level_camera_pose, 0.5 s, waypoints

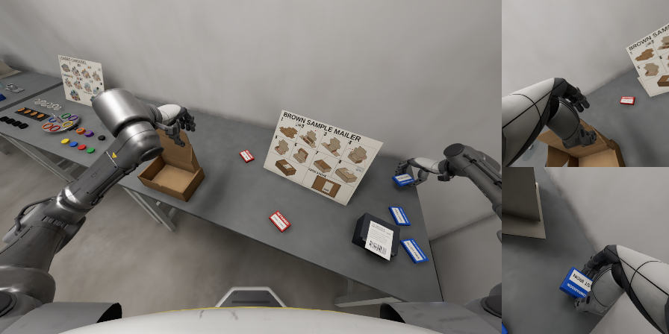R 696 651 475, 0 100 0, -26 0 97, 47, tips 13 18 134, 24 81 135, 6 82 135, -11 81 131. L -213 384 457, 5 98 20, -21 21 -96, 48, tips 13 -19 134, 25 -83 135, 7 -83 135, -11 -84 131. Base. Head 0 50. Camera 722, 0 77 64, 100 0 0
R674663369500600500474500597047t500500500i500500500m500500500r500500500 L447596364505598520479521404048t500500500i500500500m500500500r500500500 B500500500 E500500

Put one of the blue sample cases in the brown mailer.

R638644347500600500475500597032t501523496i499488498m500494499r500497499 L447596364505598520479521404049r500501500
